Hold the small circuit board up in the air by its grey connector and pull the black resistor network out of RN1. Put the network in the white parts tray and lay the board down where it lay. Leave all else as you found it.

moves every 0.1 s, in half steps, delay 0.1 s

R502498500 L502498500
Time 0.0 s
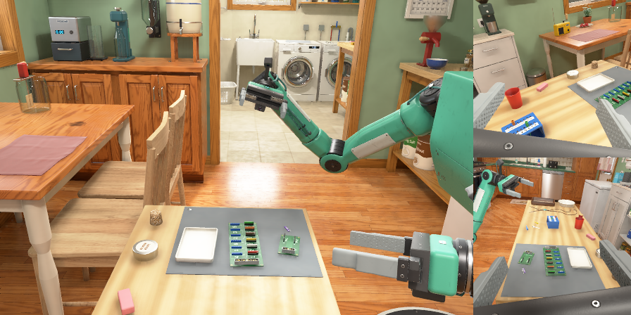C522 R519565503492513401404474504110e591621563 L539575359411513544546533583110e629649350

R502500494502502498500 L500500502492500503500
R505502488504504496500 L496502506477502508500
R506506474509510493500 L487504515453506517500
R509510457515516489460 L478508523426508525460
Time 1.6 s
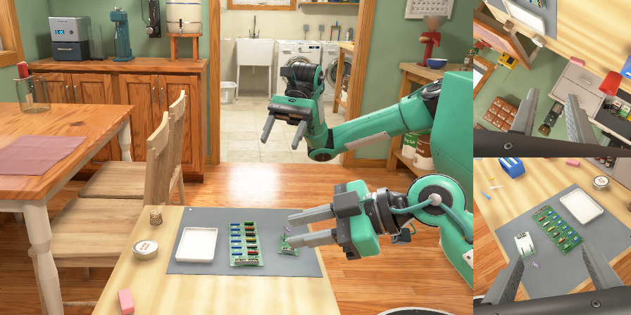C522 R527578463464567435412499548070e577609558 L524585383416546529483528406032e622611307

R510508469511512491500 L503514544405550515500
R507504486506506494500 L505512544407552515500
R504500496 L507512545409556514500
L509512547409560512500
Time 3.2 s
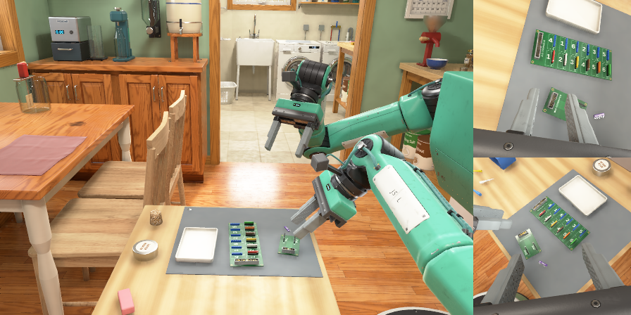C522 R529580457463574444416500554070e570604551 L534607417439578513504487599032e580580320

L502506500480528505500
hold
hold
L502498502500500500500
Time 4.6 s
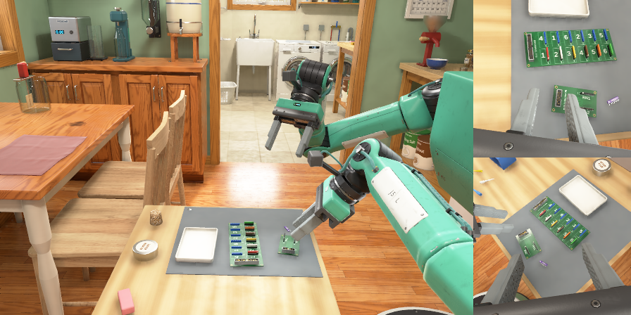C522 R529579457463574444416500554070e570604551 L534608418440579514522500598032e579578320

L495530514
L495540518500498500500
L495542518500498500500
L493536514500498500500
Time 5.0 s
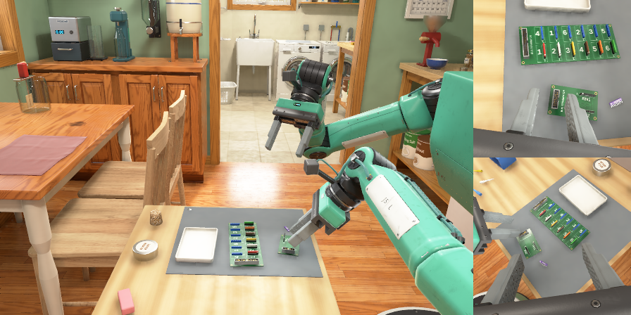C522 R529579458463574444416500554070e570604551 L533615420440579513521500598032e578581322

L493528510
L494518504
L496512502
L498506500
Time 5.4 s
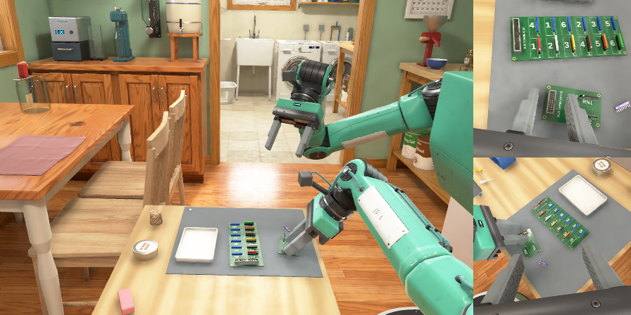C522 R529579458463574444416500554070e570604551 L531621422440579512520500598032e577585324

hold
hold
L502498500500500500468
hold
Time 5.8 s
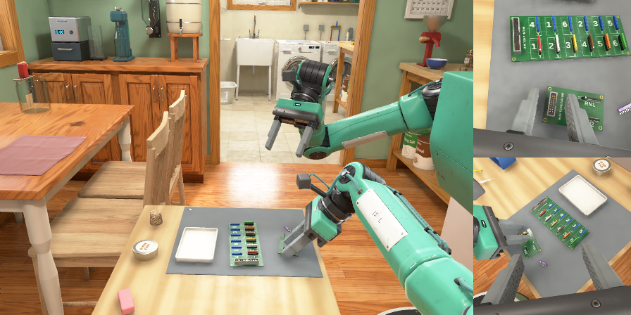C522 R529579458463574444416500554070e570604551 L530622422440579512520500598032e578585324

hold
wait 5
L502498502
L504498502
hold
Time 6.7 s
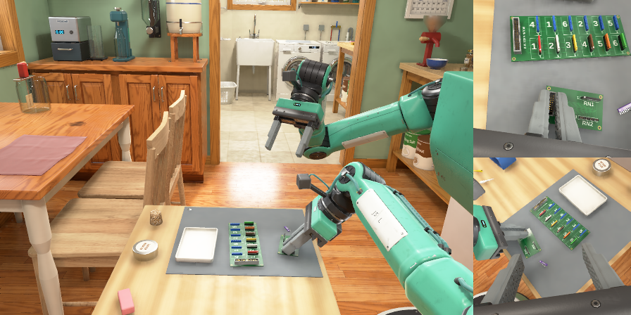C522 R529579458463574444416500554070e570604551 L530622422440579512520500598008e577585324

hold
L502496500
L502490500
L500482500
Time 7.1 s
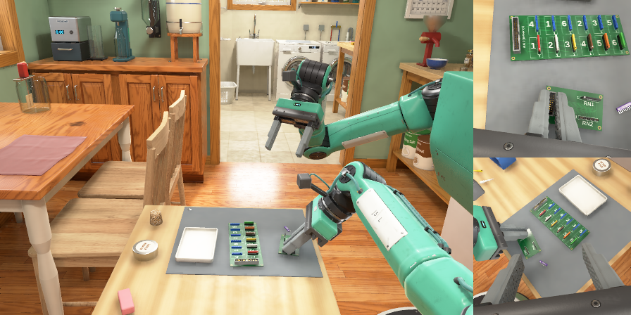C522 R529579458463574444416500554070e570604551 L530622422440579512520500598008e577585324

L500466500500502500500
R502500498 L500452502502506500500
R505502490 L498442502502512500500
R508508478 L496440502504520498500
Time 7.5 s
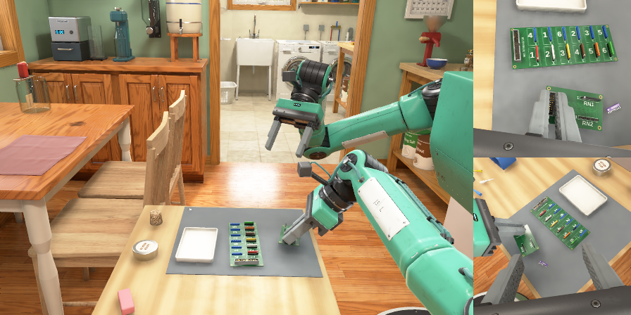C522 R529580457463574444416500554070e570604551 L530614423440579515523499597008e577582324

R509516463 L496444504506526496500
R512522451500500498500 L494450504508530497500
R514526445 L494456504508530499500
R514528441e495520454 L496458502506528498500
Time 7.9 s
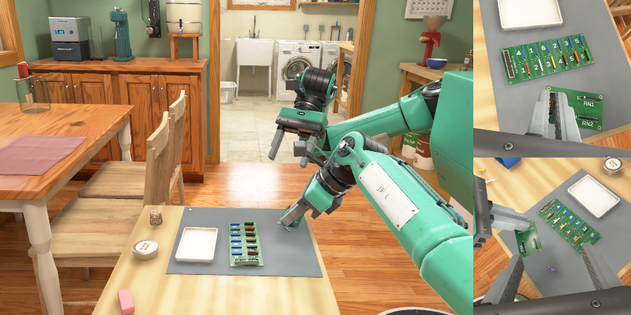C522 R531584448464575444416500554070e569606546 L529603423447579529541494591008e579576319

R514526445 L498470502504520498500
R511522453 L498478502504514500500
R508514469
R507508480 L502496502
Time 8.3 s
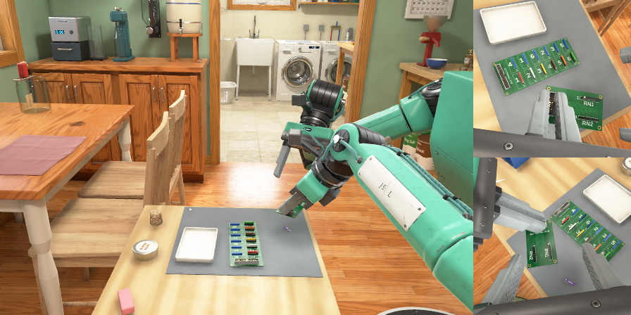C522 R533589437464575444416500554070e568609537 L528598423452579539554491584008e582572316

R505504492
hold
hold
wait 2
R500500498500500500460
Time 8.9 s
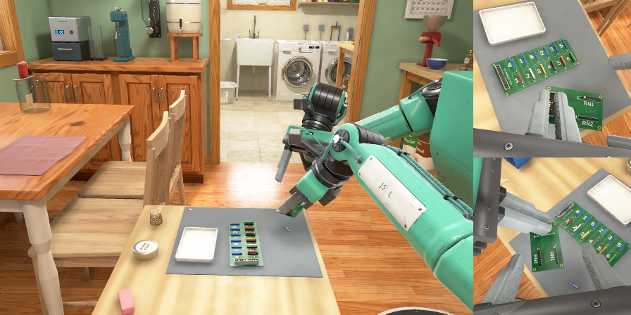C522 R534590435464575444416500554070e568610536 L528598423452579539554491584008e582572316

R496504496500500500460
R493510491502500500460
R491514489502500500470
R493516489
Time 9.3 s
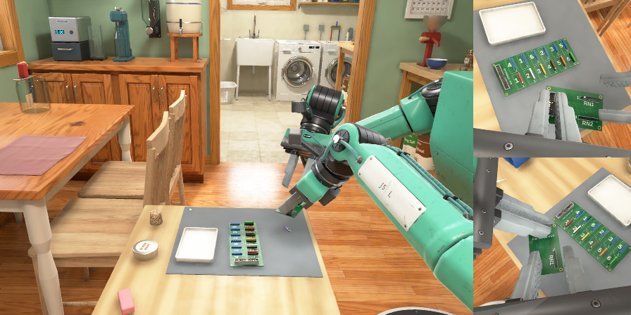C522 R532592434464575445416500554017e568610535 L528598423452579539554491584008e582572316

R496516494
R500510500
R502504502
hold
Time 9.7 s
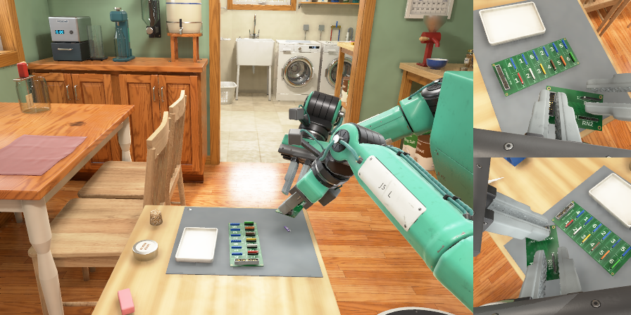C522 R531595433464575445416500554015e569611534 L528598423452579539554491584008e582572316

hold
R500498502502500500485
hold
R502498500
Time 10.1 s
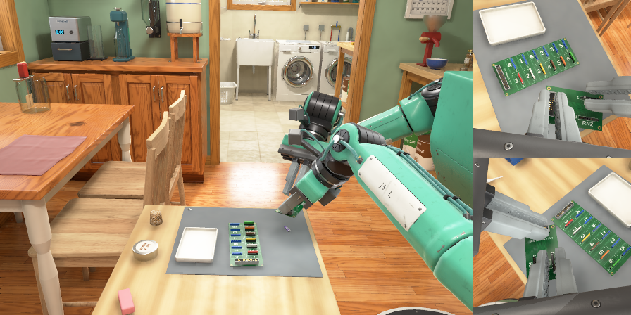C522 R531595433464576445416499554002e569611534 L528598423452578539554491584008e582572316

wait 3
R502496502
R502492500
R502488500
R502484500
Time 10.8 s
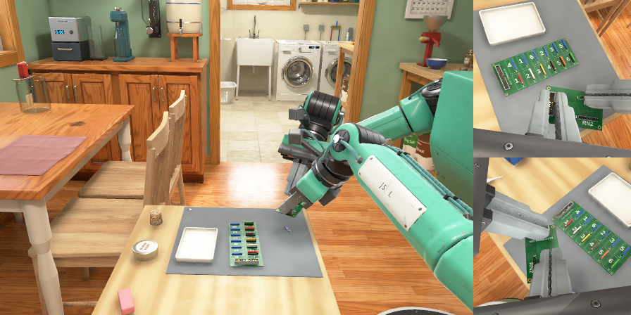C522 R531595433464576446416499554001e568611534 L528598423452578539554491584008e582572315

R502480500
R502476500498500502500
R500474500
R500472500
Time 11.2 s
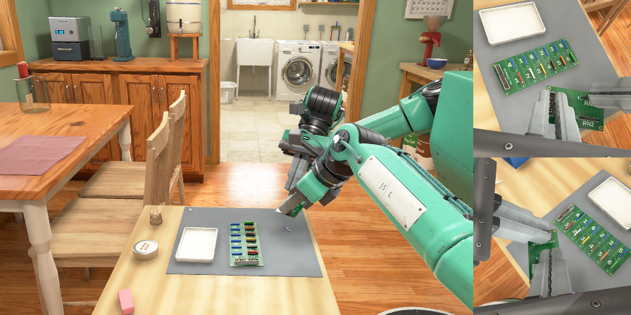C522 R531592432464576445416499554001e567609533 L528598423452579539554491584008e582572316

R500476500
R502484500
R502490500
hold
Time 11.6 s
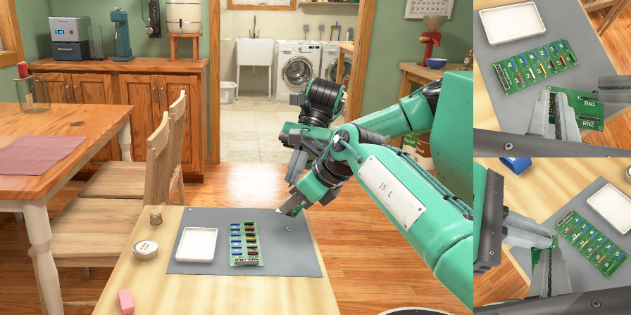C522 R531587432464575445416499554001e565606532 L528598423452579539554491584008e582572316

hold
hold
R499498512 L504502500498498500500
R494496526500502500500 L504508500498492502500
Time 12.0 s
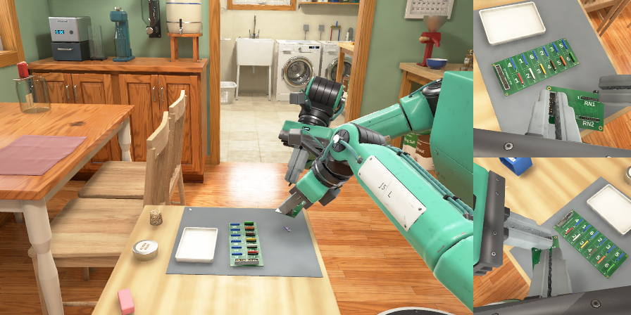C522 R531587432464575445416499554001e565606532 L528598423452579539554491584008e582572316

R477498538498504500500 L506518502494484504500
R459502543498508502500e512510527 L508526501492476503500
R436516528498514502500 L508532501492470505500
R420526502496518504500 L508536497489468507500
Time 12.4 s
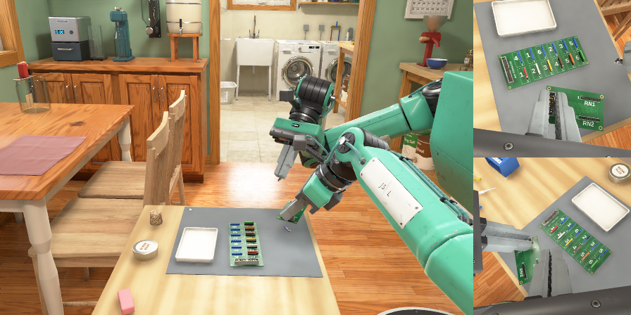C522 R524587439461575446418499558001e566606536 L529602423445579528541496591008e580574318

R415534480496520504500 L510532497490470505500
R412538472496520504500 L508524499492474503500
R412538468496520504500 L506514498496484504500
R410540466496522506500 L506508500498492502500
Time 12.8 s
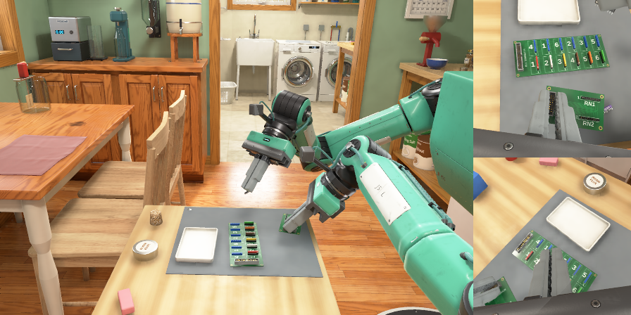C522 R505595435453572450427500569001e566608533 L530609422438578512522503597008e575578324

R412542464496522506500 L504502500498496502500
R418544468496520506500e496508446
R432544475496518504500 L502498502500500500500
R451544481496514504500
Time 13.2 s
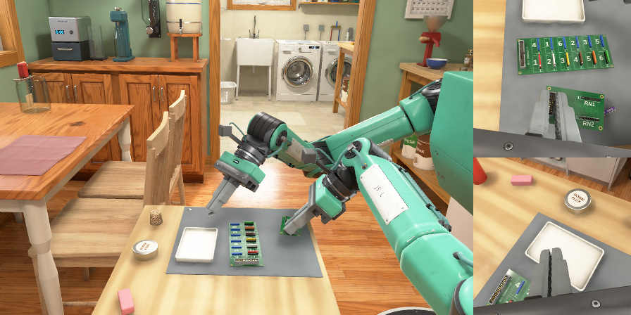C522 R487605428444570456438500579001e565608522 L530610422437577509520504598008e574579326

R473532488
R490518495
R498504500500502502500
R500500500
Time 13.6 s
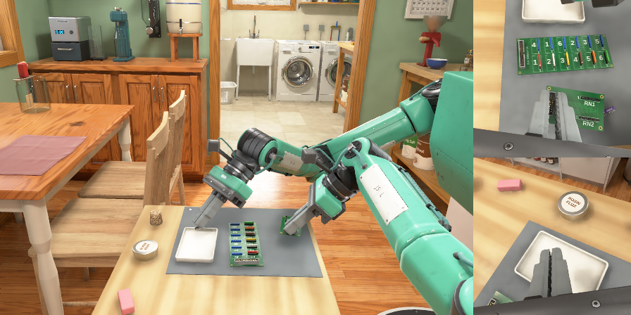C522 R481611426441568458442500582001e565610518 L530610422437577509520504598008e574579326

hold
hold
R502504502
R502514502
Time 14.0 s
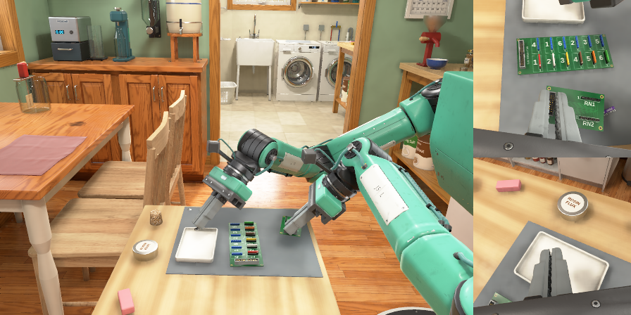C522 R481611425440568458443500582001e565610517 L530610422437577509520504598008e574579326

R502528502
R502536500
R504536502
R504528502
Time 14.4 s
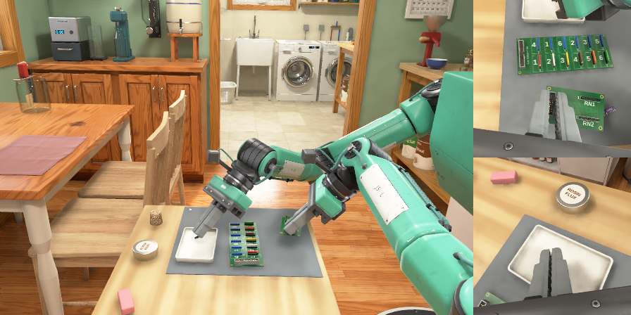C522 R481618425440568458443500582001e567613518 L530610422437577509520504598008e574579326

R502516502
R502508500 L502498500
R502502500
R502500500500500500521
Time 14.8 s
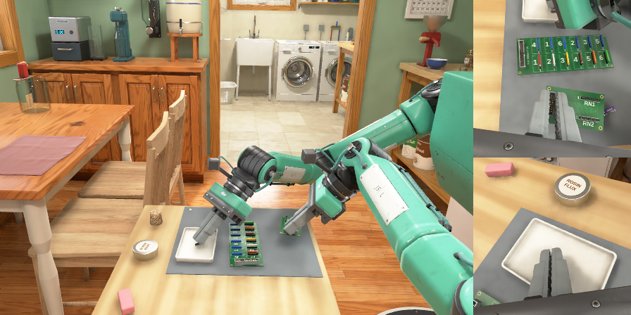C522 R481621425440568458443500582001e568615518 L530610422437577509520504598008e574579326

hold
hold
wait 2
L502498502
hold
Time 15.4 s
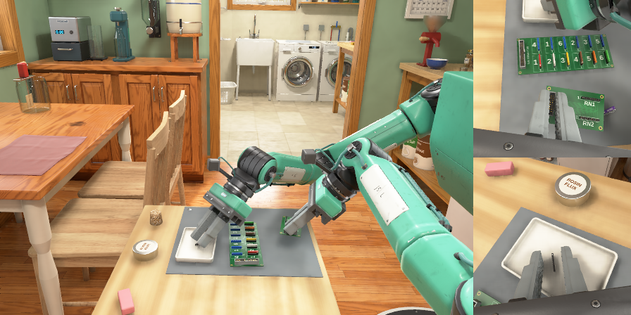C522 R481621425440568458443500582022e568615518 L530610422437577509520504598008e574579326

hold
R504488502 L502508502
R506476504 L502520502
R507454511 L502534500498500498500
R511436517 L502544500
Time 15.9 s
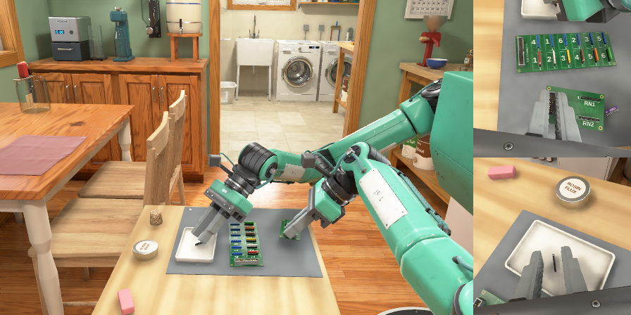C522 R481618426440568458443500582022e568614519 L530613422437577509520504598008e574580326

R516422531 L502542502500500498500
R519418545500500500528 L502532502
R518416553e490476531 L502518502
R518424551 L502510502
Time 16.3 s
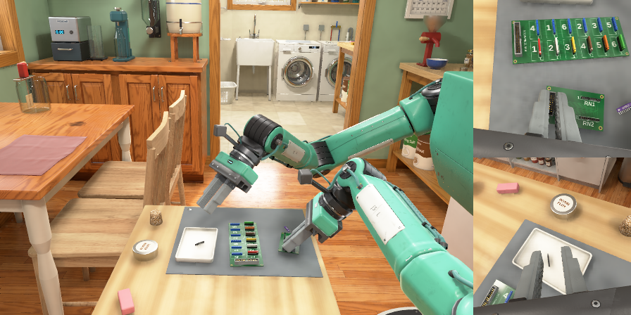C522 R484602433440568458443500582033e565609523 L530621422439578509520504598008e576584326

R515444541 L502504500
R510464527 L502500500
R505484512
L502498500500500500522
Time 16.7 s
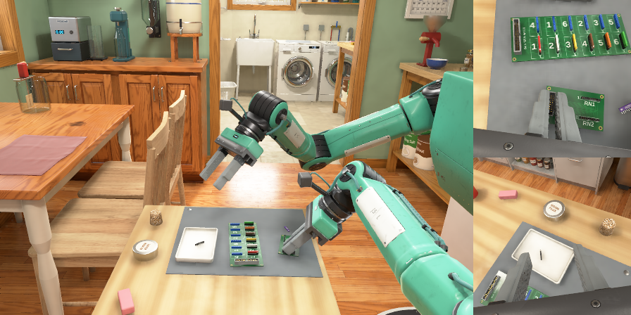C522 R487592440440568458443500582050e564605529 L530622422439578509520504598008e576585326

hold
hold
L502498502
hold
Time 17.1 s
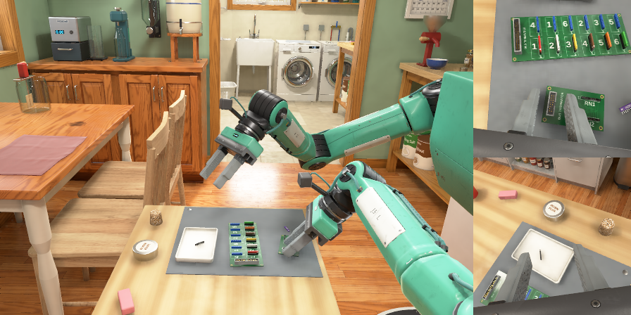C522 R487592441440568458443500582050e564605529 L530622422439579509520504598030e576585326

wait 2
L502490500
L506480500
L511460493
L513444483
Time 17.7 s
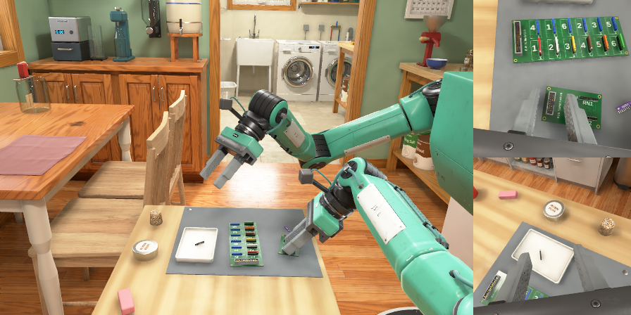C522 R487592440440568458443500582050e564605529 L531620422439579509520504598030e576584326

L518432467
L521430455498500500520
L522432449
L519440451500500500500
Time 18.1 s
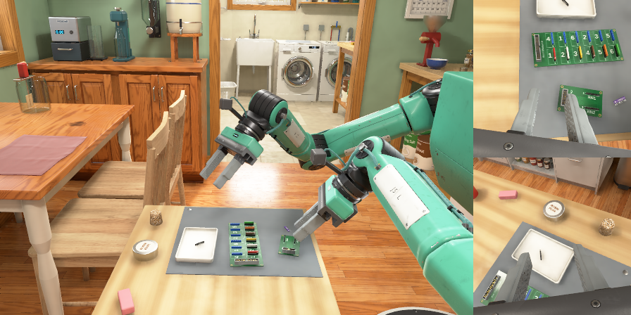C522 R487592440440568458443500582050e564605529 L535606414439578509520504598042e579576320

L515456463
L510472477
L505488490
hold
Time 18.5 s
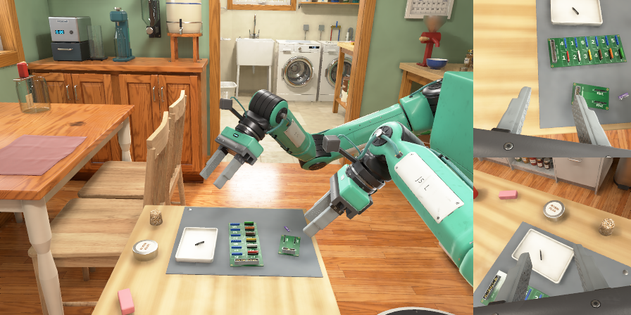C522 R487592440440568458443500582050e564605529 L537598407439579509520504598050e585571312

hold
hold
hold
hold
